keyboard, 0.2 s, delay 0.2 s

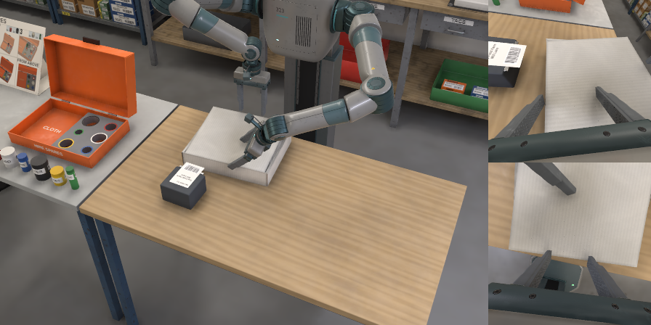R -8 1255 1732, -1 100 -4, -93 0 37, 80. L -63 1301 1530, -53 74 41, 35 -24 90, 115. Base. Camera 2183, -2 66 75, 100 3 0

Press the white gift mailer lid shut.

R> f7
